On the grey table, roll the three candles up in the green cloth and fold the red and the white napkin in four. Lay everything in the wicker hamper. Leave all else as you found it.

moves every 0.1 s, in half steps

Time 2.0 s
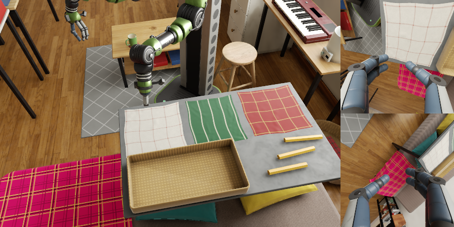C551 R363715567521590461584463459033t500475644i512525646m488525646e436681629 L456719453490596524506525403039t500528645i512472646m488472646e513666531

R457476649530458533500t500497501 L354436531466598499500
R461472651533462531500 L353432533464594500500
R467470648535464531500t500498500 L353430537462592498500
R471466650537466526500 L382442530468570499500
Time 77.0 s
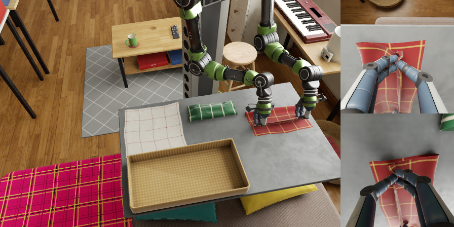C551 R597773453500600501485499599000t500492645i512504646m488504647e526731524 L651773461500600500508500400000t500506646i512493647m488494647e619728562

R502508501t500492500i500511500m500511499 Lt500510500i500492499m500491500
Rt500490501i500512501m500512500 L502504505t500511500i500490499m500490500
Ri500511501m500511500 Lt500511501i500490500m500491500
Rt500496501i500505501m500505501 Lt500505500i500495500m500496500
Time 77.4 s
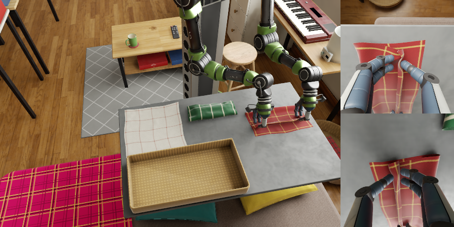C551 R597774453500600500485500599014t500484645i512515646m488515646e526731524 L651774462500600500508500400014t500516645i512485646m488485647e619729563

Lt500501500i500499500
hold
R502500505i500499500
hold
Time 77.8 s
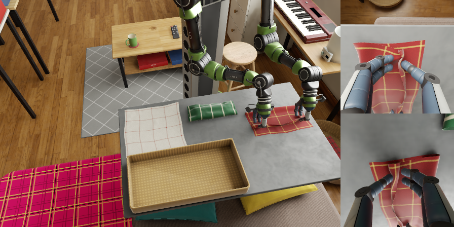C551 R597774453500600500485500599017t500482646i512517647m488516647e526731524 L651774462500600500508500400017t500517645i512484646m488484646e619729563

R501502507 L502502505
R501502503 L501502503
R502502488 L504502489
R506500469 L506500469
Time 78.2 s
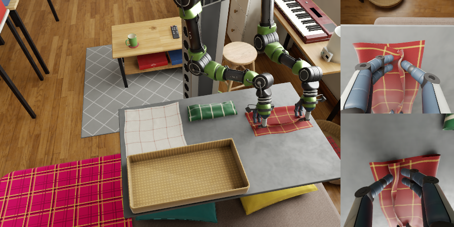C551 R597774452500600500485500599017t500482646i512516647m488516647e526731524 L651774461500600500508500400016t500517645i512484646m488484646e619729562

R509500455 L509500455
R511494451 L508496452
R506476469 L506476469
R503452495 L501454494
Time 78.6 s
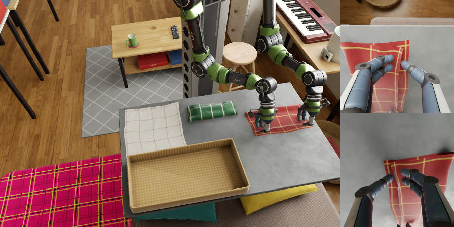C551 R598772444500600500485500599017t500482646i512516647m488516647e530730520 L652772453500600500508500400016t500517645i512484646m488484646e622726555

R495446529 L497448530
R493454553 L493456553
R494476549 L493476551
R497490530 L497488530
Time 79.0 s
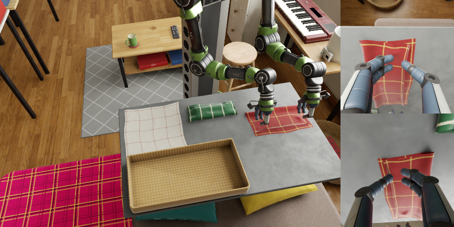C551 R597765450501600500485500599017t500482646i512516647m488516647e528730522 L651765459500600499508499400016t500517645i512484646m488484646e620728560

hold
hold
hold
hold
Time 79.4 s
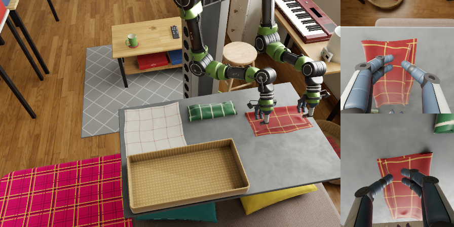C551 R597765451500600500485500599017t500482646i512516647m488516647e528730522 L651765460500600500508500400016t500517645i512484646m488484646e620728560

hold
hold
R502500505 L503500504
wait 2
R456488480499508502500t500492500i500508500m500508500 L513504526513532498500t500509500i500491500m500491500
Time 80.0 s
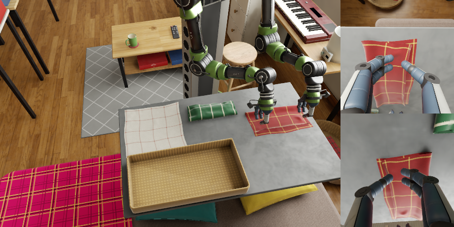C551 R597765452500600500485500599017t500482646i512516647m488516647e528730522 L651765460500600500508500400016t500517645i512484646m488484646e620728560

R410478455500516500500t500489500i500511500m500511500 L523506545526564494500t500511500i500489500m500489500
R369468439500522500500 L531506556532592495500
R356466441502524501500 L529502550529602498500
R352466453501524503500 L528502541519606503500
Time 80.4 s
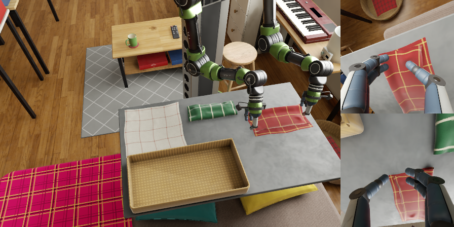C551 R583761444501600500493500600036t500473646i512525647m488526647e523731523 L655765467505599513474513404036t500527645i512474646m488474647e624726557

R351464464499524502500 L526500532510608508500
R347464475499524502500 L521500523499606513500
R345462483499524502500 L516500513492606518500
R344460494499526502500 L507500508485604524500
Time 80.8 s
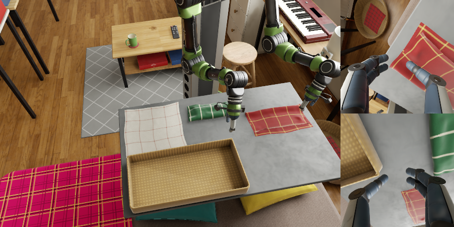C551 R554754437501600501509499600038t500471646i512527647m488527647e517732527 L659765472509599512418514444038t500528645i512473646m488473647e628724553

R353462501499524502500 L502500505481596526500
R396474507499518502500 L497502505484566521500
R444486506 L498502504491536511500
L500502504
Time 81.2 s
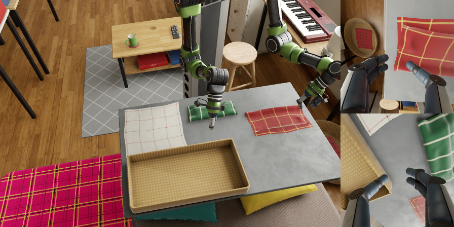C551 R535749437501600500520499598038t500471646i512527647m488527647e514732531 L659765472500600500401500484038t500528645i512473646m488473647e632722551

hold
R503500504499500502500
hold
L497512501
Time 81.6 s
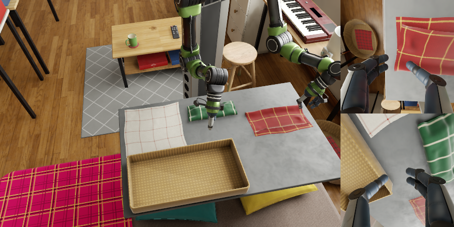C551 R534749437500600500520500598038t500471646i512527647m488527647e514732531 L659765472500600501401500485038t500528645i512473646m488473647e632722551

L489534499
L486550497
L486554497
L492544498
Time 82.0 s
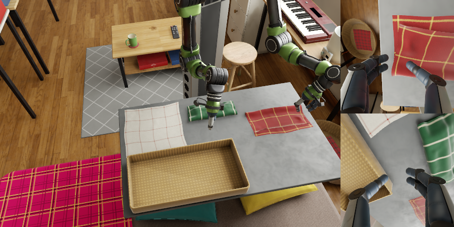C551 R534749437500600500520500598038t500471646i512527647m488527647e514732531 L657772471500600501401500485038t500528645i512473646m488473647e631723551

L496534500
L496522503t500495500i500504500m500505500
L496512503
L494506503t500495500i500504500
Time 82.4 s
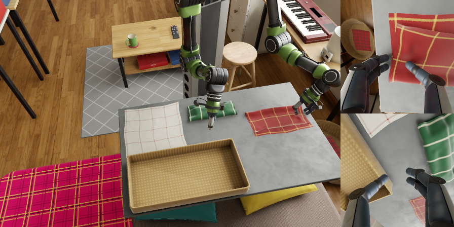C551 R534749437500600500520500598038t500471646i512527647m488527647e514732531 L656776471500600500401500485033t500526645i512475646m488476647e631723551

L494506503t500495500i500504500m500505500
L492506502t500495500i500504500m500505500
L492506502t500496500i500504500m500505500
L492506502t500496500i500504500m500505500
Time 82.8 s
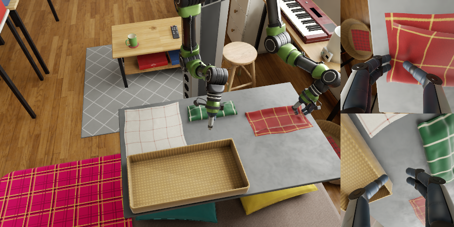C551 R534749437500600500520500598038t500471646i512527647m488527647e514732531 L655776470500600500401500485023t500520645i512480646m488481647e630723551

L494506503t500496500i500504500m500505500
L492504502i500504500m500505500
L492504502t500497501i500504500m500505500
L492506502t500497501i500504500m500505500
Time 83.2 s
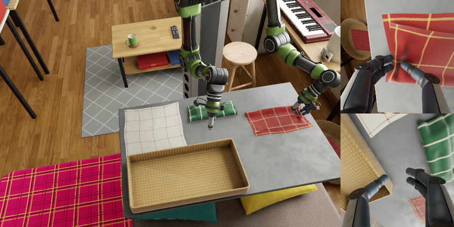C551 R534749437500600500520500598038t500471646i512527647m488527647e514732531 L653776470500600500401500485015t500516645i512483646m488485647e630723551

L492506502t500497501i500504500m500505500
L492506502t500497501i500504501m500505500
L492506502t500497501i500504501m500505500
L492506502t500497501i500505500m500505500
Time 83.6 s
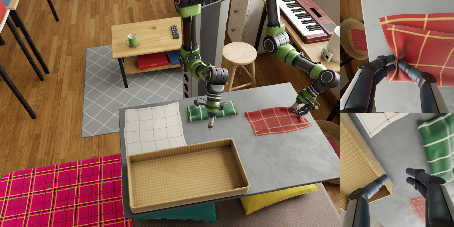C551 R534749437500600500520500598038t500471646i512527647m488527647e514732531 L652776470500600500401500485004t500511645i512488647m488490647e629723552

Lt500496501i500506500m500506500
L494498503t500496500i500506499m500507499
L487482502t500499500i500507499m500503499
L475462500i500508499
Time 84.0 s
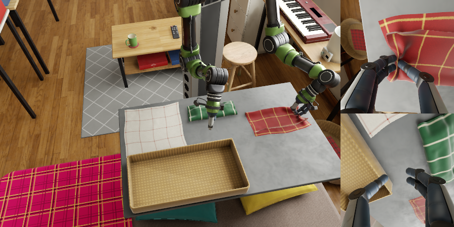C551 R534749437500600500520500598038t500471646i512527647m488527647e514732531 L651775470500600501401500485001t500510647i512491648m488492648e628724552

R501500503 L461440497t500499499
L447428496i500507499
L438426496t500494498i500504498m500505498
L447440496t500491496i500506496m500508497
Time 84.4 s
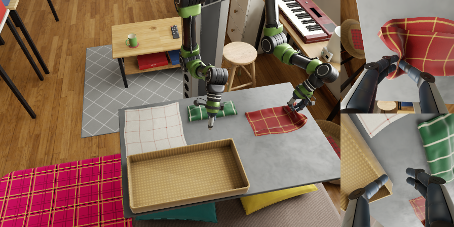C551 R534749437500600500520500598038t500471646i512527647m488527647e514732531 L644766469500600500401500485001t500511647i512495648m488491648e626724552

L467466498t500487495i500508495m500510496
Lt500488495
Li500509496
hold
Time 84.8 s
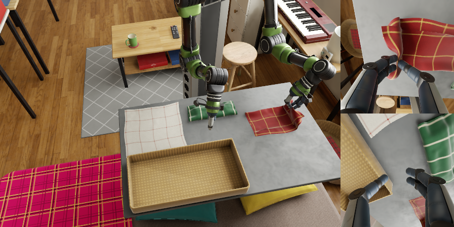C551 R534749437500600500520500598038t500471646i512527647m488527647e514732531 L639760468500600500401500485000t500510646i512493648m488492647e625724551

hold
L498498504
L478490499
L452480496
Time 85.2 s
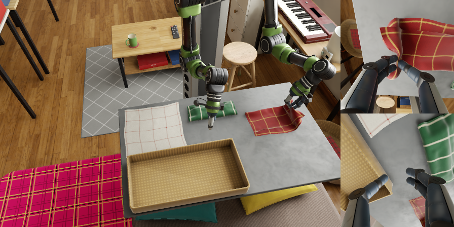C551 R534749437500600500520500598038t500471646i512527647m488527647e514732531 L638759468500600501401500485000t500510646i512493648m488492647e624724551

L421478491
L403482490
L393502487
L395526488
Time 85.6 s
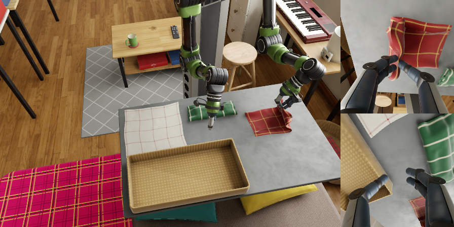C551 R534749437500600500520500598038t500471646i512527647m488527647e514732531 L626756466500600501401500485000t500510646i512493648m488492647e620725551

L406556489
L420574492
L441576495
L460564498
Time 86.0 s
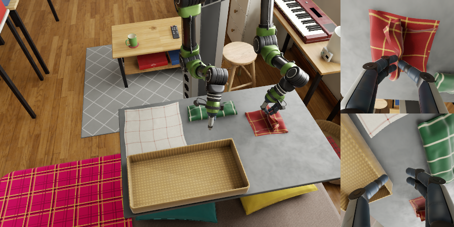C551 R534749437500600500520500598038t500471646i512527647m488527647e514732531 L609766463500600501401500485000t500510646i512493648m488492647e615726553

L478540499
L490520501
hold
hold
